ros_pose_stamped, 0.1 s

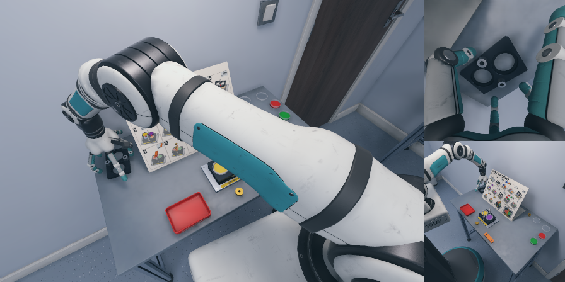R 643 376 37, 0 0 -100, 7 100 0, 111, tips 0 -64 147, 113 -37 129, 37 51 147, -37 51 147, -113 -37 129. Base. Camera 96 205 687, 57 -25 -78, -40 -92 0
pose: {position: {x: 0.6426, y: 0.3761, z: 0.0369}, orientation: {x: 0.034, y: 0.999, z: -0.001, w: 0.000}}
gripper: {position: 0.1109}
thumb: {thumb_x: 0.0000, thumb_y: -0.0636, thumb_z: 0.1467}
index: {index_x: 0.1125, index_y: -0.0366, index_z: 0.1295}
middle: {middle_x: 0.0372, middle_y: 0.0514, middle_z: 0.1466}
ring: {ring_x: -0.0370, ring_y: 0.0514, ring_z: 0.1467}
little: {little_x: -0.1130, little_y: -0.0367, little_z: 0.1289}
base: {forward: 0.0000, left: 0.0000, turn_left: 0.000}

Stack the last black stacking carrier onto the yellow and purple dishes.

pose: {position: {x: 0.6433, y: 0.3763, z: 0.0208}, orientation: {x: 0.037, y: 0.999, z: -0.002, w: 0.000}}
gripper: {position: 0.1118}
thumb: {thumb_x: 0.0000, thumb_y: -0.0634, thumb_z: 0.1467}
index: {index_x: 0.1121, index_y: -0.0365, index_z: 0.1303}
middle: {middle_x: 0.0375, middle_y: 0.0521, middle_z: 0.1466}
ring: {ring_x: -0.0375, ring_y: 0.0521, ring_z: 0.1467}
little: {little_x: -0.1137, little_y: -0.0372, little_z: 0.1283}
base: {forward: 0.0000, left: -0.0001, turn_left: 0.000}
